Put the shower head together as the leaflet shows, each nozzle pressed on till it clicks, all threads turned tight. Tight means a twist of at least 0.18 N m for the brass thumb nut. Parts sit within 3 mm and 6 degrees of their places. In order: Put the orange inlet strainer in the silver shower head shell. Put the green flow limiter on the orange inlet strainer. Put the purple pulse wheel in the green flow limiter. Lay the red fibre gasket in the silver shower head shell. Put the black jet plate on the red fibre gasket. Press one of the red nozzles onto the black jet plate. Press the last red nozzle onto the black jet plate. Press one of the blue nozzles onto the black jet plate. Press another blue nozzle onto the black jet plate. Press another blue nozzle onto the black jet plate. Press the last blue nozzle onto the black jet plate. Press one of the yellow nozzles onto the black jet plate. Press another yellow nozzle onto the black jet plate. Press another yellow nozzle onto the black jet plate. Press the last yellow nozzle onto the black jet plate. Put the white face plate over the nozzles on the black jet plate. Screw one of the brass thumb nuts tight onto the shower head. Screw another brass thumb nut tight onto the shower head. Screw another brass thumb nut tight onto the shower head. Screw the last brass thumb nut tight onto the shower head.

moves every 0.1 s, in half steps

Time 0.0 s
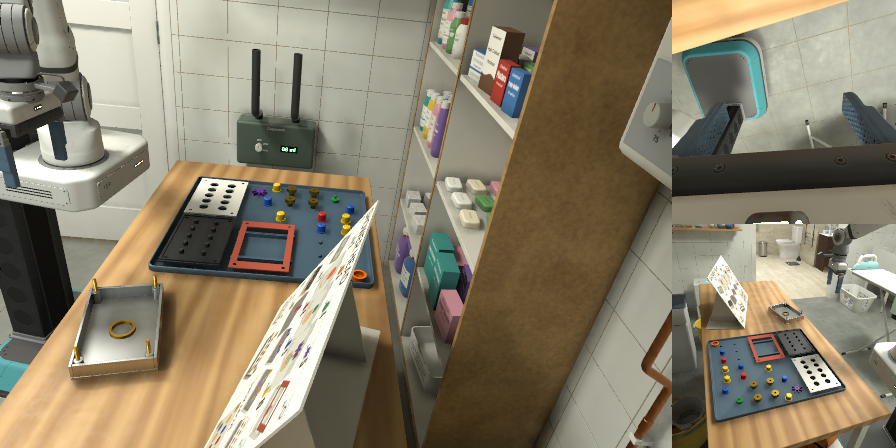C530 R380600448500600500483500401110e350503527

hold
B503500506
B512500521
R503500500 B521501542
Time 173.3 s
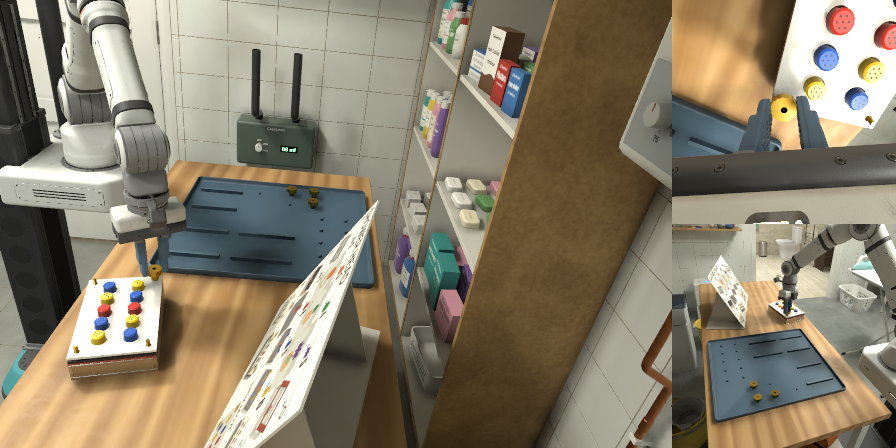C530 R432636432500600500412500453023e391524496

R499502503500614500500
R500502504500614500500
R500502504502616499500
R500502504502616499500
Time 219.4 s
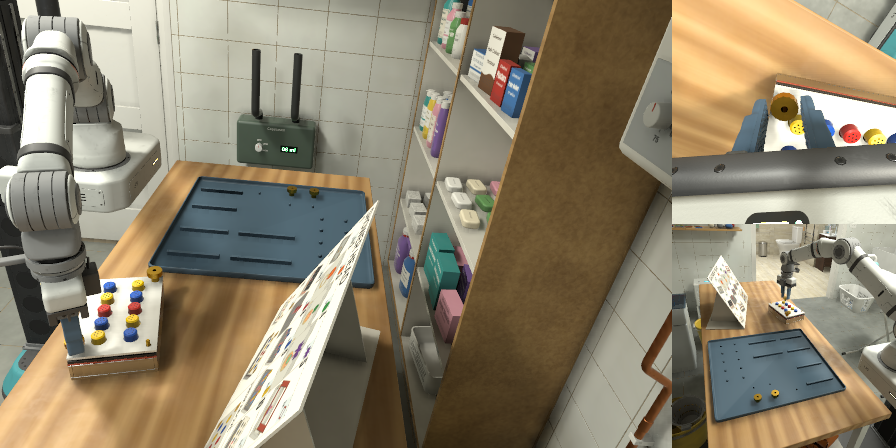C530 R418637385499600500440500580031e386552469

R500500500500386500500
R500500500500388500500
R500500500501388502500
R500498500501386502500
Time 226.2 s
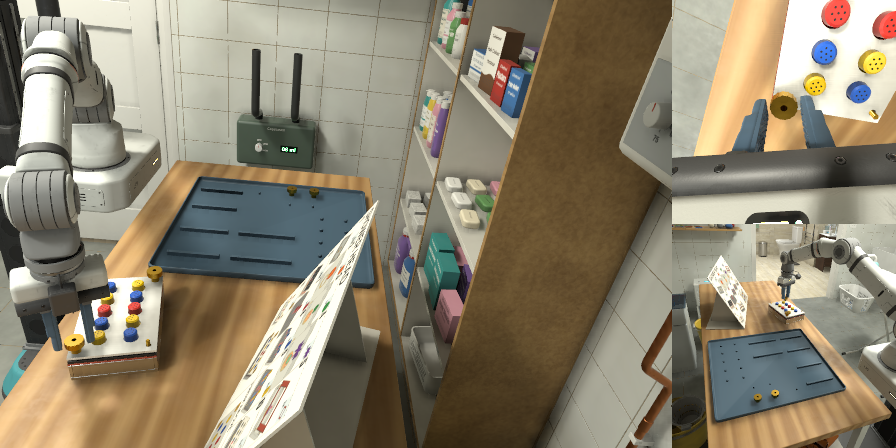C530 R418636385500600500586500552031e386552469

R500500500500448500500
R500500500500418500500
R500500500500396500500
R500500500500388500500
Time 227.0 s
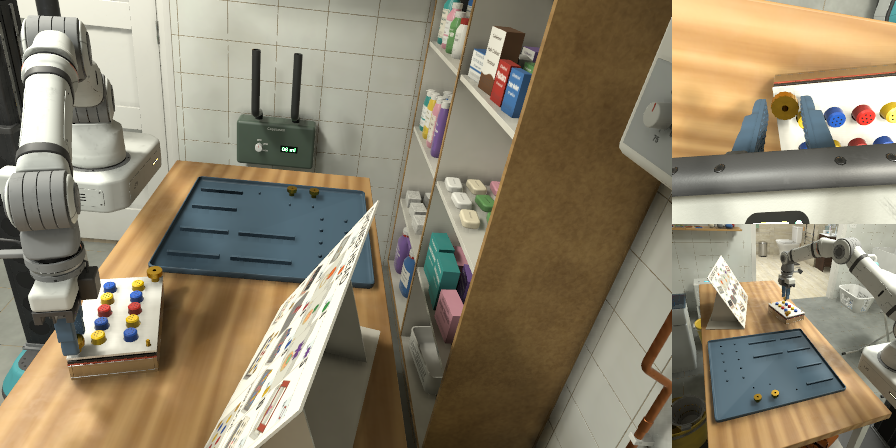C530 R418636385500600500467500594031e386552469

R498500501501386502500
R500500500501386502500
R502500499500388500500
R500500500500388500500
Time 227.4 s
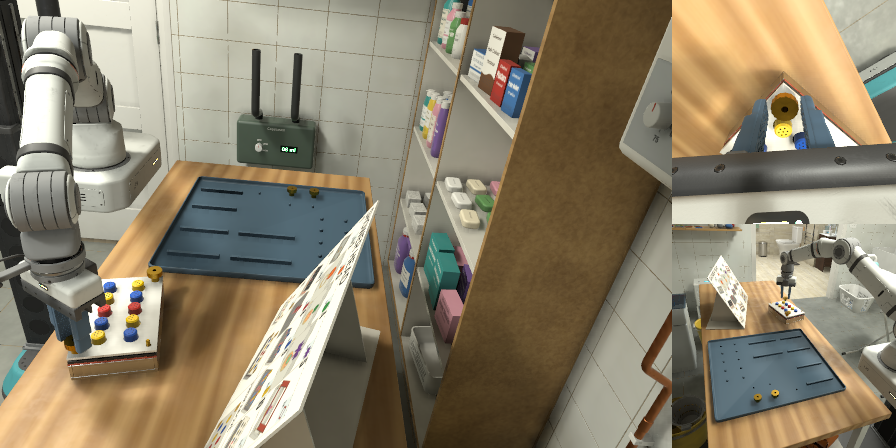C530 R418637385500600500408500540031e386552469

R498498501500386500500
R500498500501386502500
R500500500501388502500
R500500500500388500500
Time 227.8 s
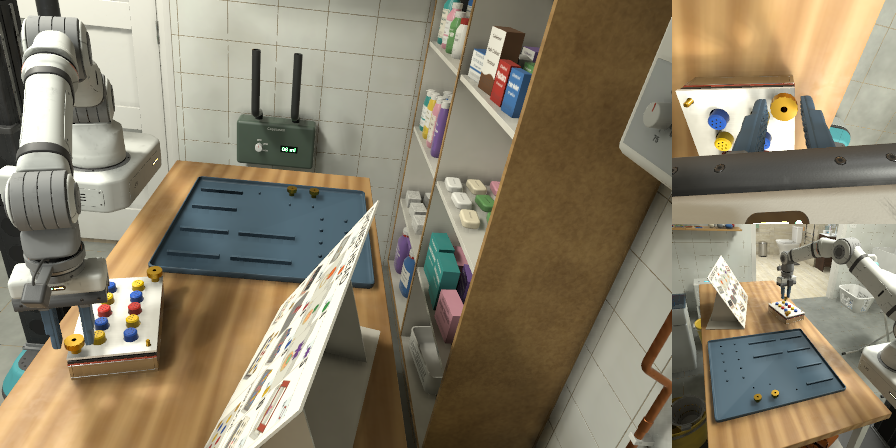C530 R418636385500600500408499460031e386552469

R500500500500386500500
R500498500500386500500
R500500500501388502500
R500500500501388502500
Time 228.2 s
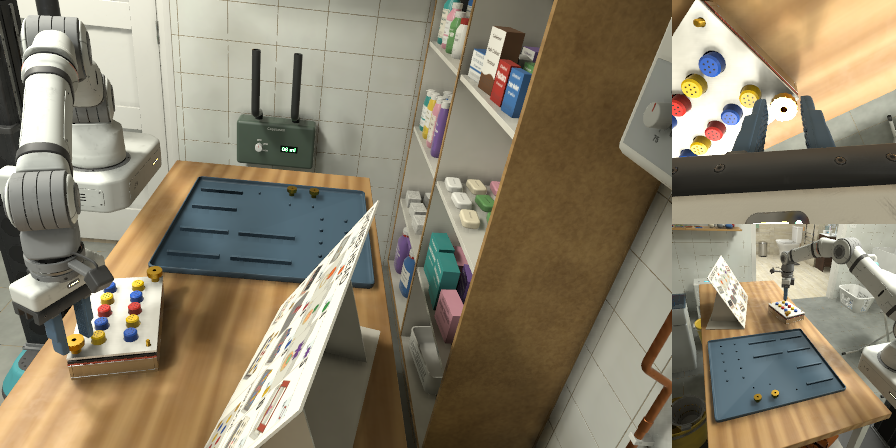C530 R418636385500600500467500406031e386552469

R500500500500386500500
R500500500500386500500
R500500500500388500500
R500500500500388500500
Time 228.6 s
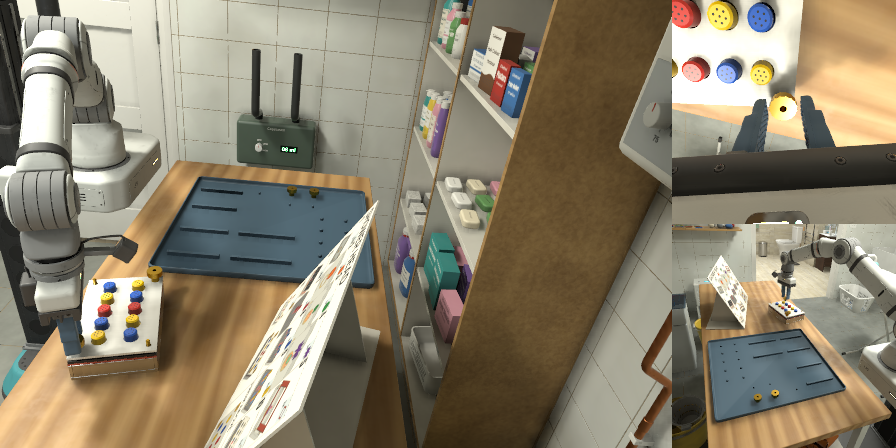C530 R418637385500600500547500412031e386552469

R500500500500386500500
R500498500500386500500
R500498500500412500500
R500500500500456500500
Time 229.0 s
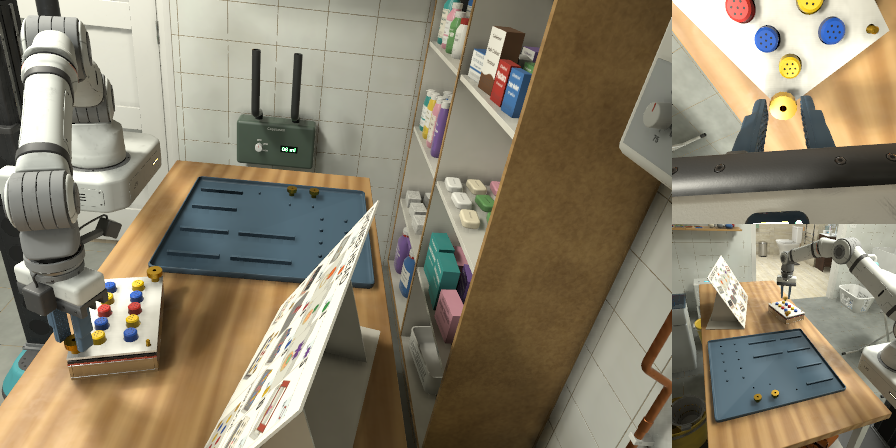C530 R418636385500600500595500468031e386552469

hold
hold
R500500500500500500488
hold
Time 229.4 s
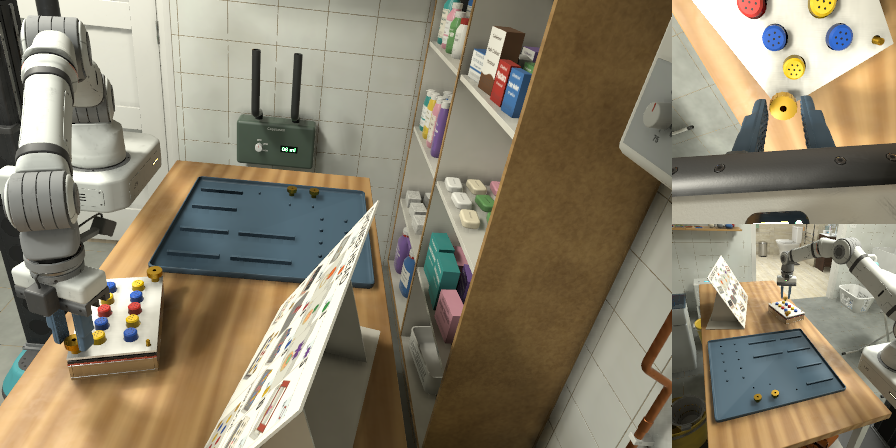C530 R418637385500600500597500474030e386552469

hold
hold
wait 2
R500498500500504500495
R500500500500516500500
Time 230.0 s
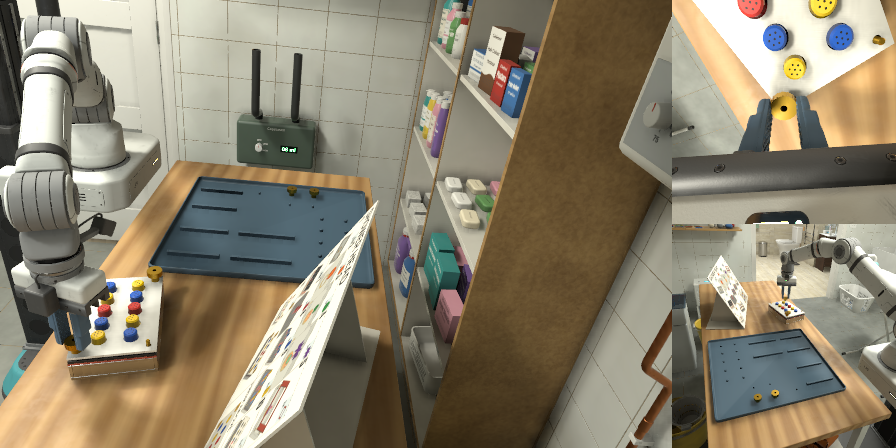C530 R418637385500600500596500473023e386552469

R500500500500536500500
R500500500500568500500
R500500500500596500500
R500500500500610500500
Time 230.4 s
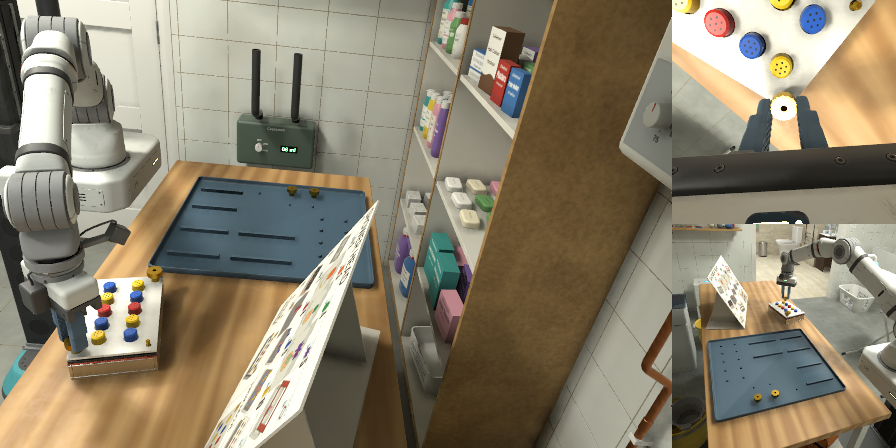C530 R418637385500600500575500433023e386552469

R502500499500612500500
R502500499500614500500
R502500499500614500500
R502500499500614500500
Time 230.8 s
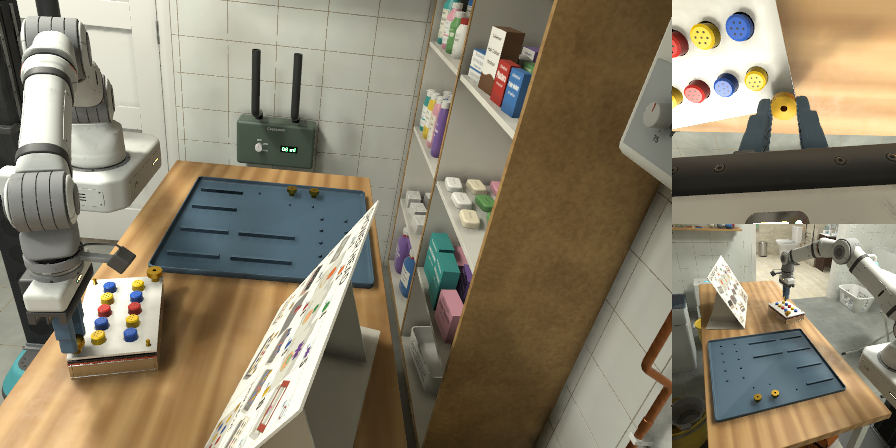C530 R418637385500600500502500400023e386552469

R502500499500612500500
R502500499498612501500
R502500499497614499500
R502500499497614499500
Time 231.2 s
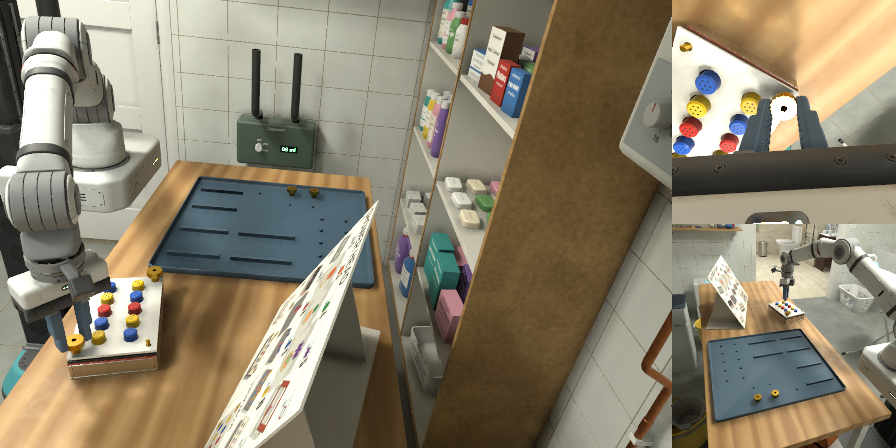C530 R418637385500600500428500431023e386552469

R502500499499612498500
R501500497500612500500
R501500497500614500500
R501500497499614498500
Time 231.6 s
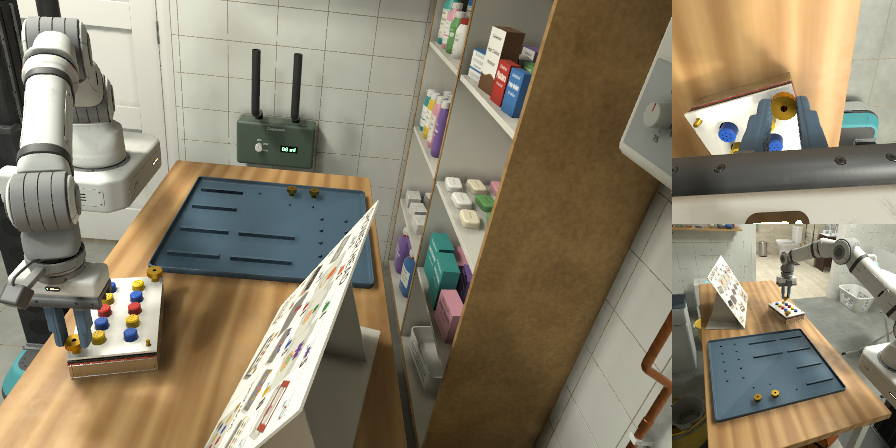C530 R418637385499600500400499506023e386552469

R501500497497614499500
R501500497497614499500
R499500498499612498500
R499500498499612498500
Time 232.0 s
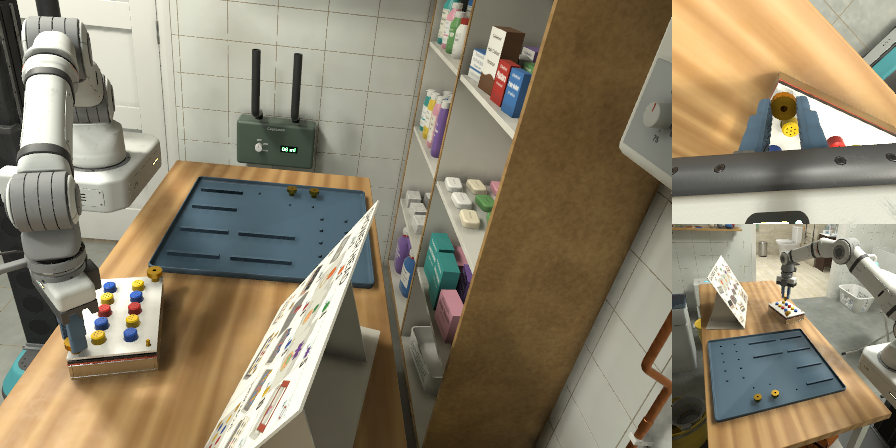C530 R418637385500600500436500577023e386552469

R499500498500614500500
R499500498498614501500
R499500498498614501500
R499500498498614501500
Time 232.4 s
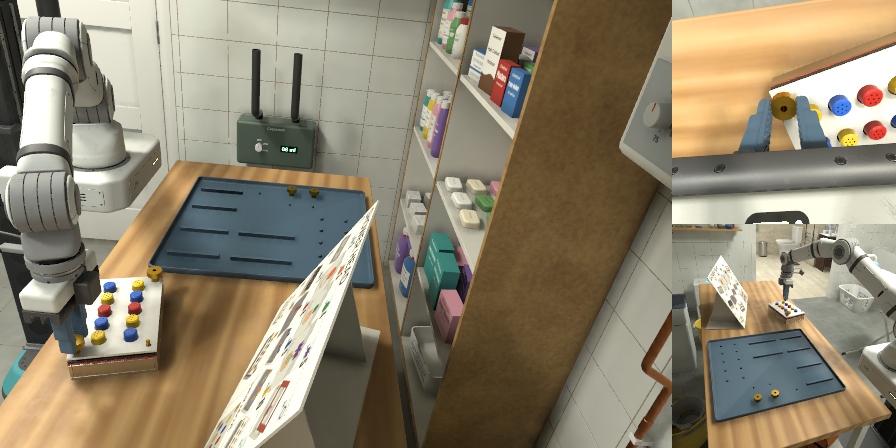C530 R418637385500600500513500599023e386552469

R500500500497612499500
R500498500497612499500
R500498500500606500500
R500498500500568500500
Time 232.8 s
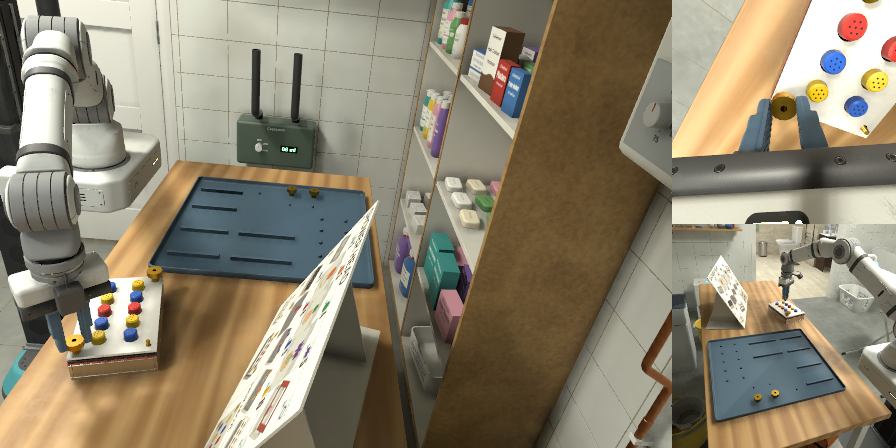C530 R418637385500600500580500559023e386552469

R500498500500526500500
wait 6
R500496500
hold
hold
R500496500500500500510
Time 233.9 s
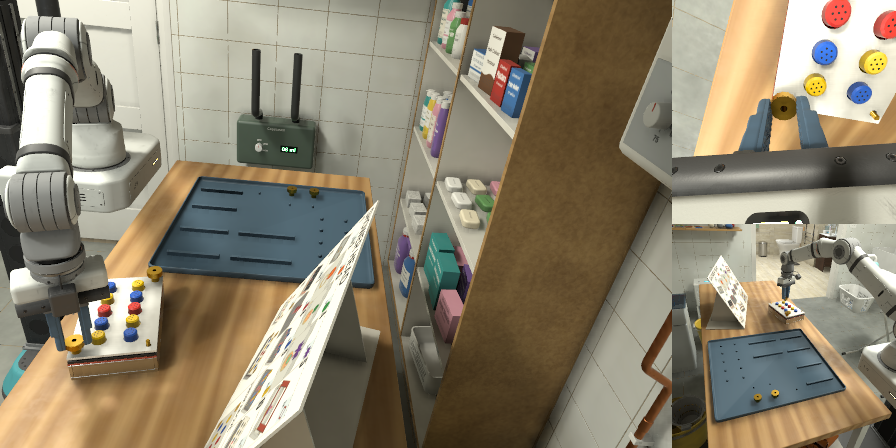C530 R418637385500600500587500550023e386552469

R500496500500500500508
hold
hold
R500502500500492500500
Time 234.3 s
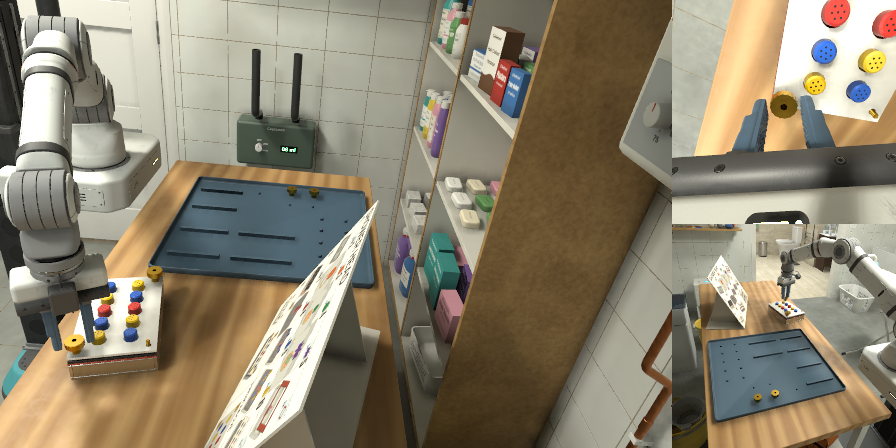C530 R418636385500600500586500550031e386552469

R500502500500476500500
R498500501500448500500
R498500501500416500500
R500500500500396500500
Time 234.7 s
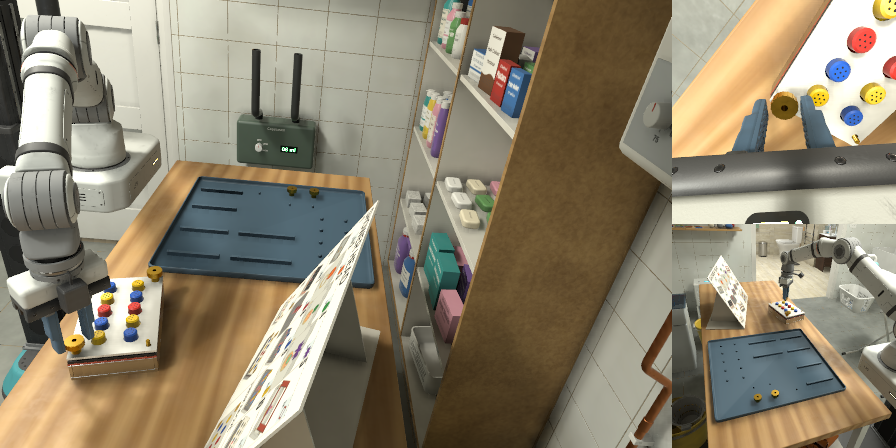C530 R418636385500600500555500583031e386551469

R500500500501388502500
R500500500501386502500
R500500500500386500500
R500500500500388500500
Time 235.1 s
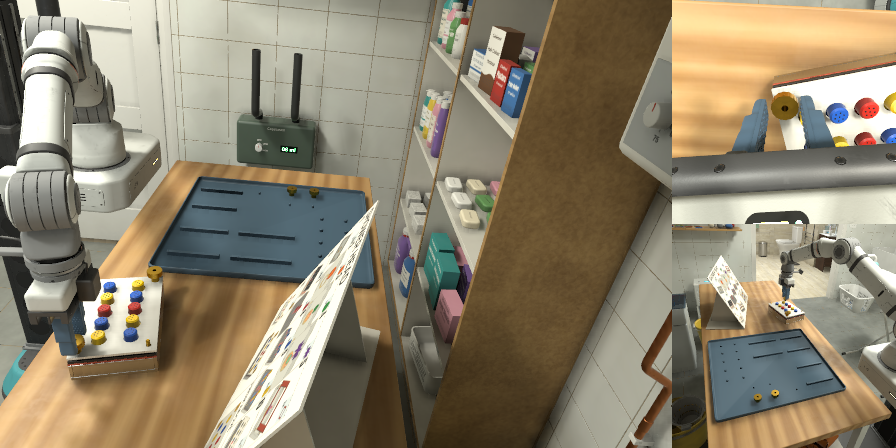C530 R418637385500600499476501597031e386552469

R500498500500388500500
R500500500500386500500
R500500500501386502500
R500500500501388502500
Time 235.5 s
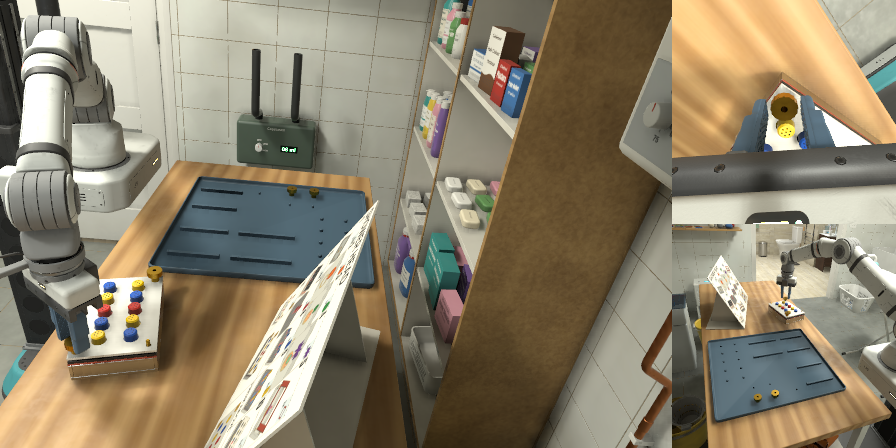C530 R418636385500600499413500549031e386552469

R500498500500388500500
R500500500502386499500
R500500500501386502500
R500500500501388502500
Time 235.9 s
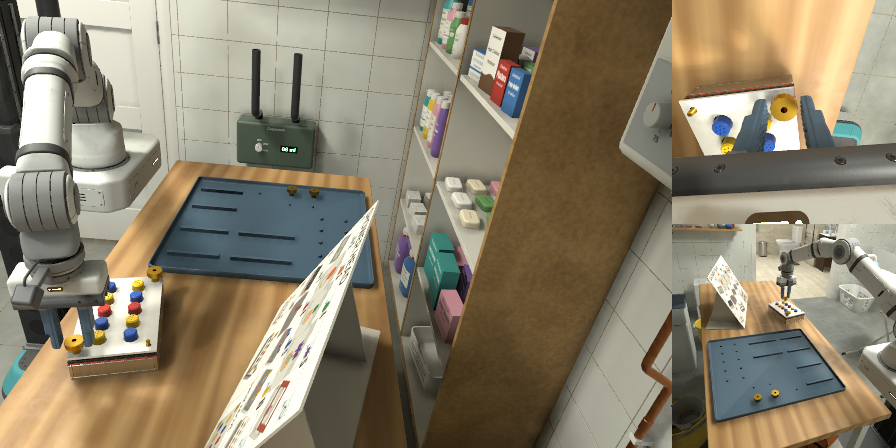C530 R418637385500600500405499469031e386552469

R501498502500388500500
R498498501500386500500
R500500500500386500500
R500500500500388500500
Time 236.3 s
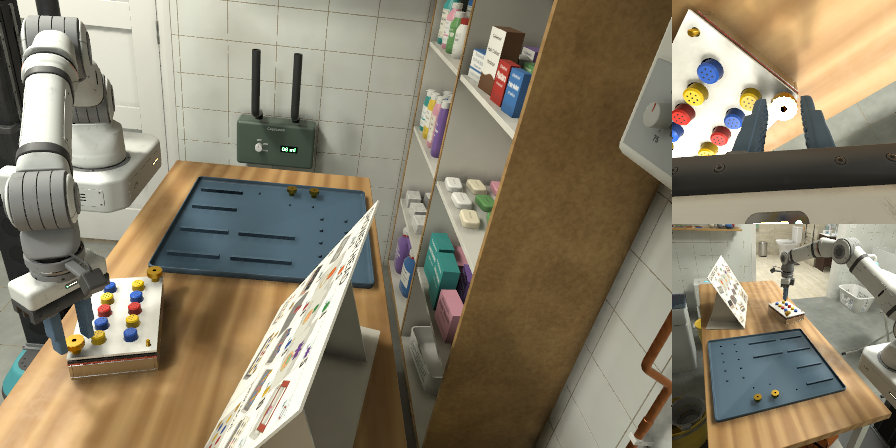C530 R418636385500600500458500409031e386552469

R500500500500388500500
R500500500501386502500
R500500500501386502500
R500500500500388500500
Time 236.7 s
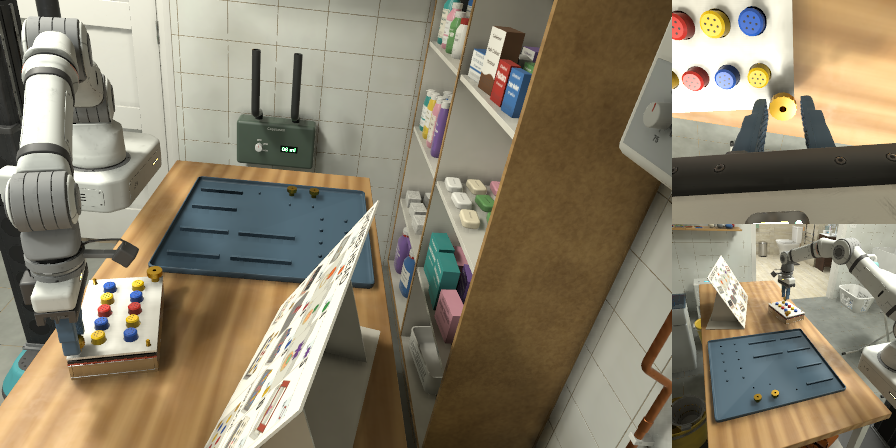C530 R418637385500600500538500407031e386552469

R498500501500388500500
R500500500500386500500
R502500499500386500500
R500498500500412500500
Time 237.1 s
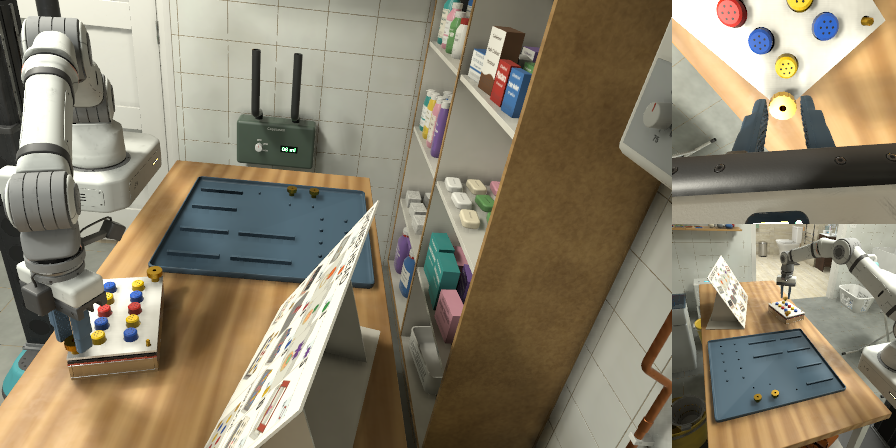C530 R418637385500600500593500463031e386552469

R498498501500456500500
hold
hold
R500500500500500500500
hold
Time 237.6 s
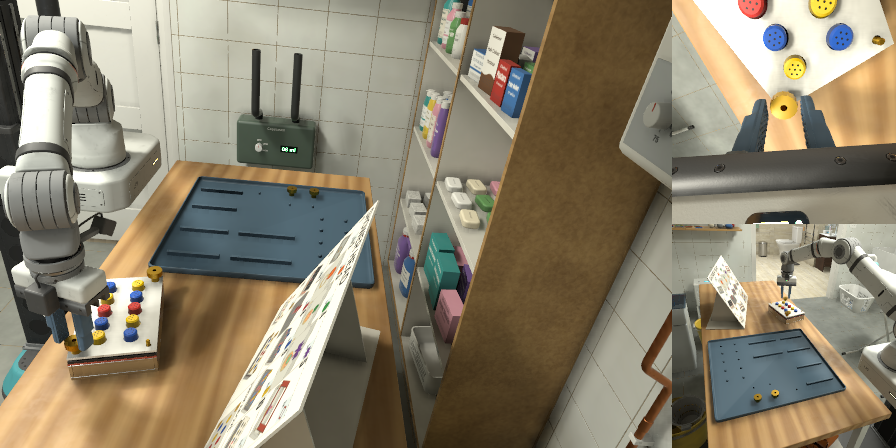C530 R418636385500600500597500474031e386552469

R500500500500500500487
hold
hold
hold
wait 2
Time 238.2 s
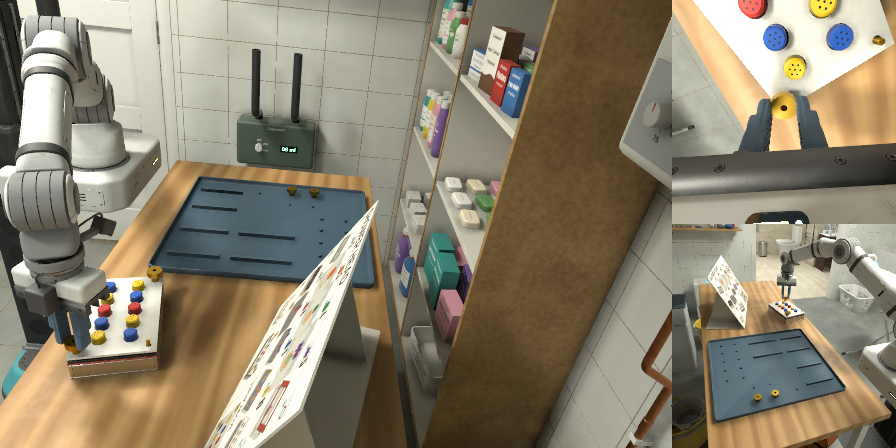C530 R418636385500600500597500474023e386552469

R500500500500510500500
R500502500500524500500
R500504500500552500500
R502504499500584500500
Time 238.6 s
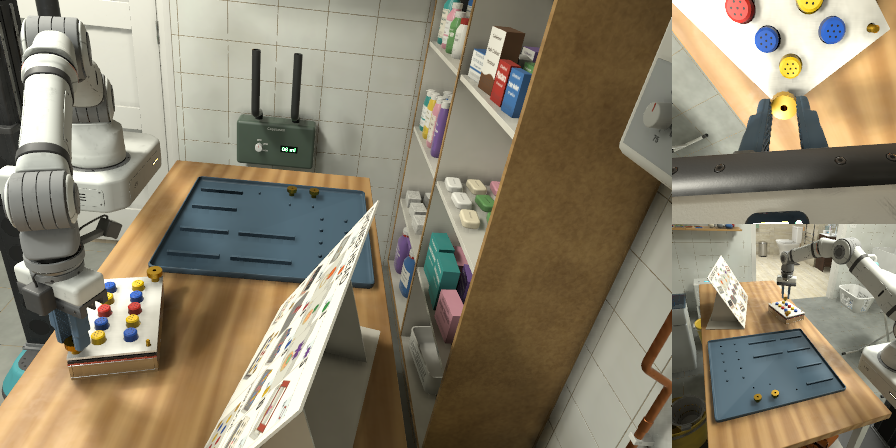C530 R418636385500600500590500456023e386552469

R502504499500606500500
R502504499500612500500
R502504499500614500500
R502504499500614500500
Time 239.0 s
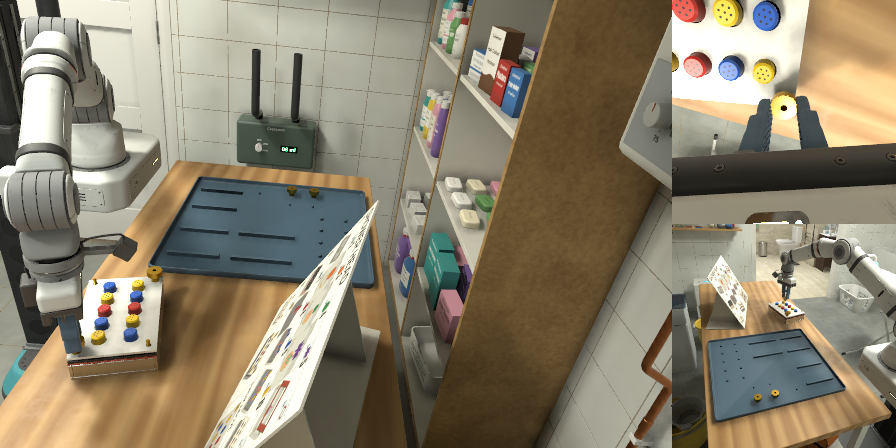C530 R418637385500600500532500405023e386552469

R502504499498614501500
R502502499498614501500
R502502499499614498500
R502502499499614498500
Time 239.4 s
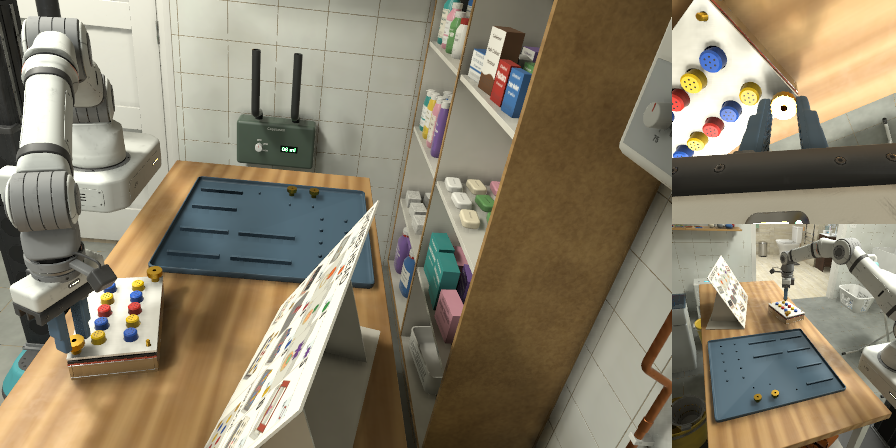C530 R418637385500600500453500412023e386552469

R502502499499614498500
R502502499500614500500
R502502499500614500500
R501502497498612501500
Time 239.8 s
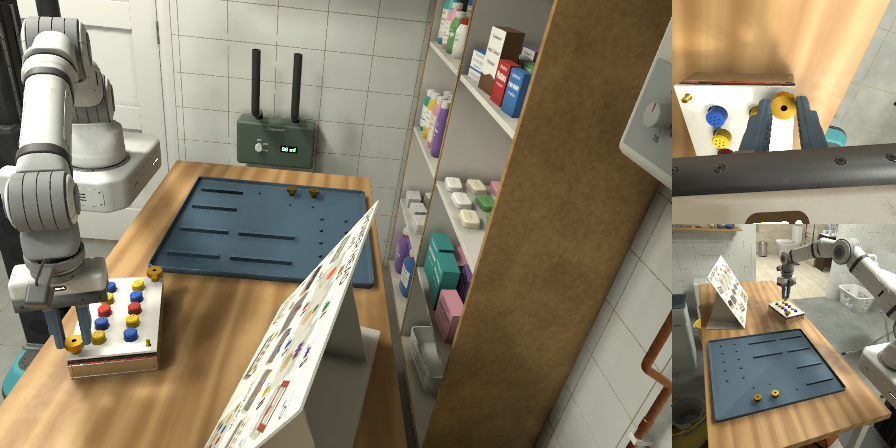C530 R418637385500600500403500475023e386552469

R501502497497612499500
R501502497497614499500
R501502497499614498500
R501502497499612498500
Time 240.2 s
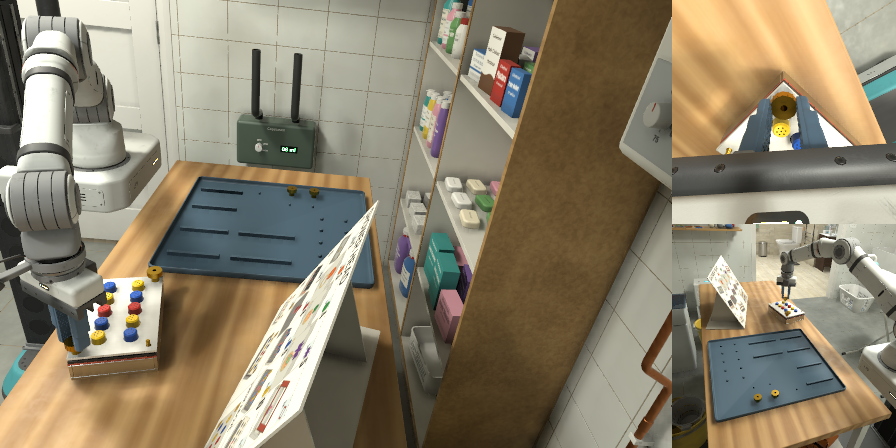C530 R418637385500600500416500554023e386552469

R501502497500612500500
R499502498500614500500
R499502498497614499500
R499502498497614499500
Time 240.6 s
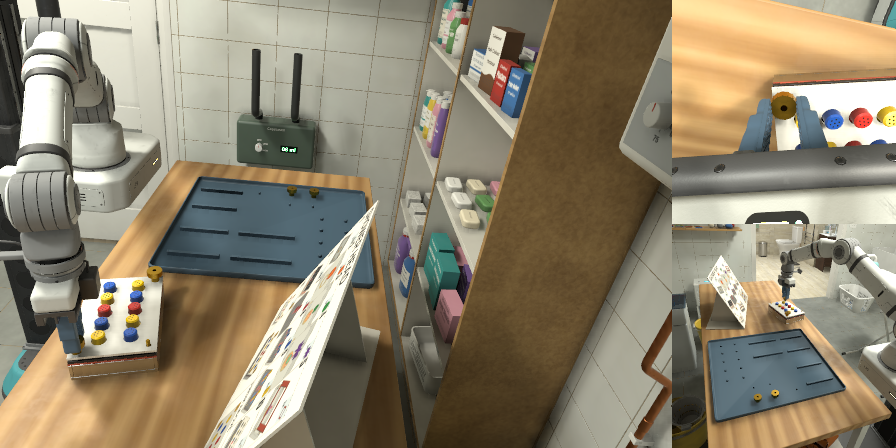C530 R418637385500600500482500598023e386552469

R499502498500614500500
R500502500500614500500
R500502500500612500500
R500502500498612501500
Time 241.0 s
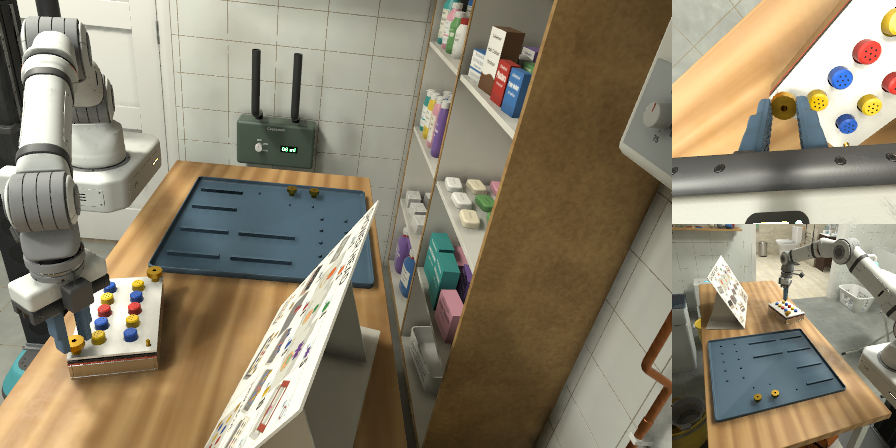C530 R418637385500600500560500580023e386552469

R500502500498588501500
R500502500500546500500
hold
hold
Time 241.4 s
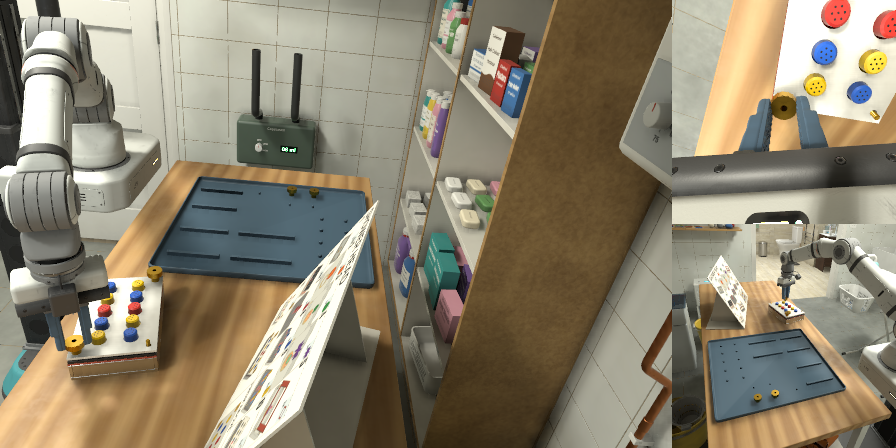C530 R418637385500600500587500549023e386552469

R500500500500498500510
R500500500500498500508
hold
R500500500
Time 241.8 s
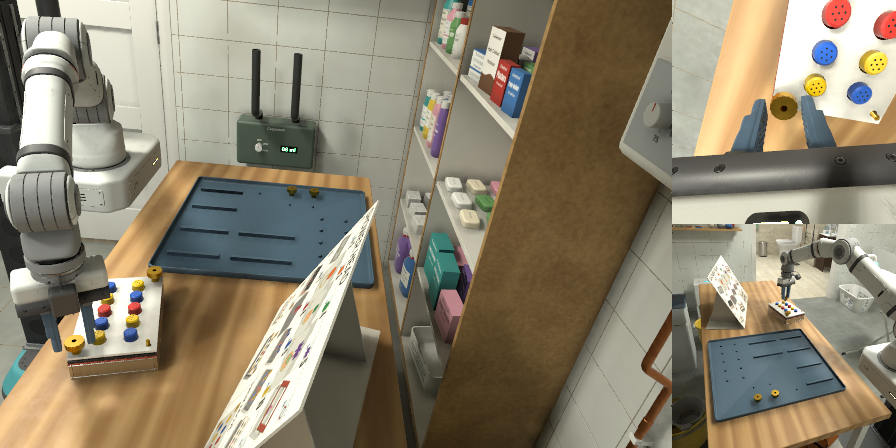C530 R418637385500600500587500550031e386552469

R500500500500498500500
R500500500500484500500
R500500500500464500500
R500500500500432500500
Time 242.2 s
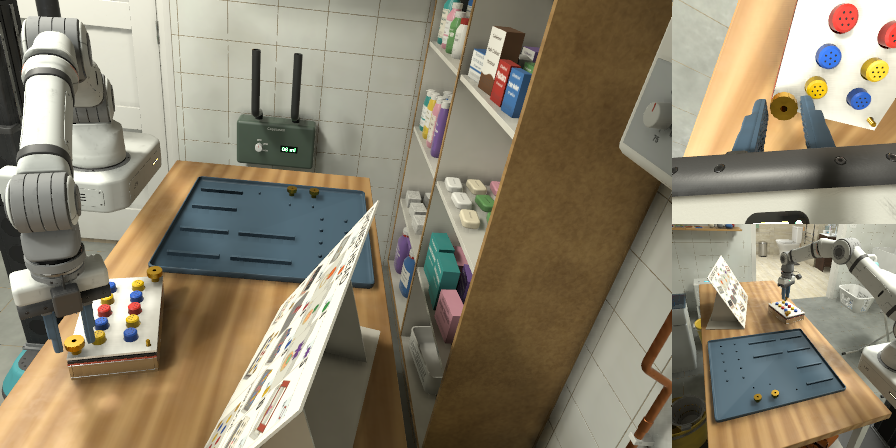C530 R418637385500600500580500560031e386552469

R500500500500404500500
R500498500500388500500
R500498500500386500500
R500500500500386500500
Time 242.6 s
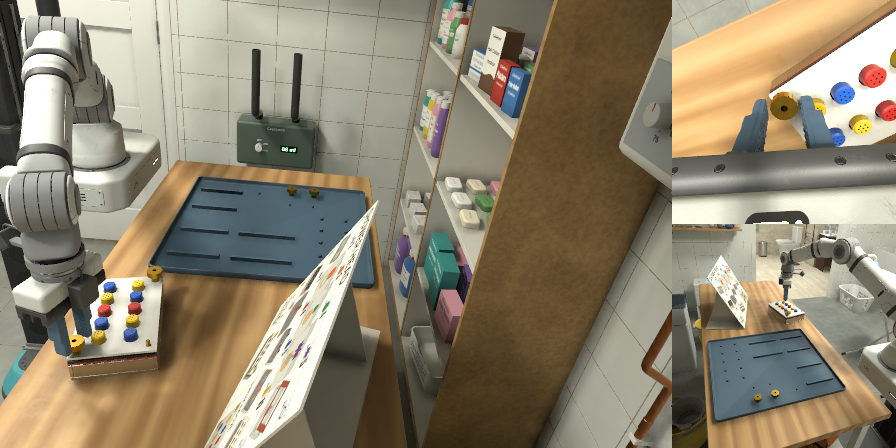C530 R418637385500600499517501599031e386552469

R500500500500386500500
R500500500501386502500
R500498500501386502500
R500500500500386500500
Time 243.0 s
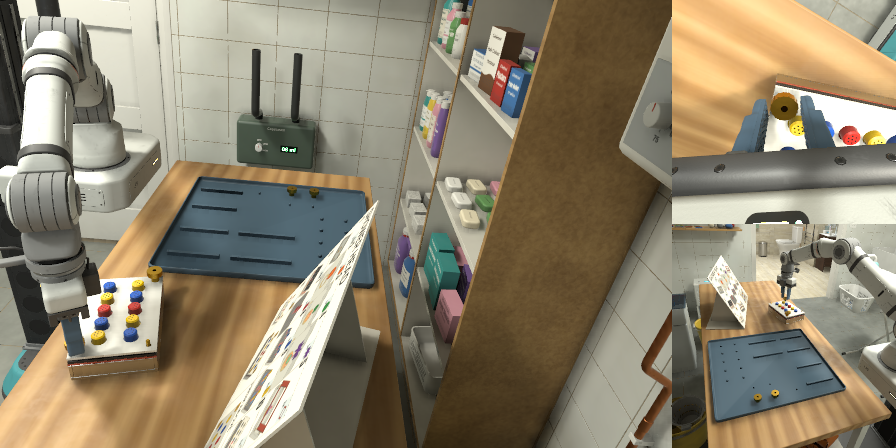C530 R418637385499600500439500579031e387552469

R500500500502386499500
R500500500500386500500
R500500500500386500500
R500498500501386502500
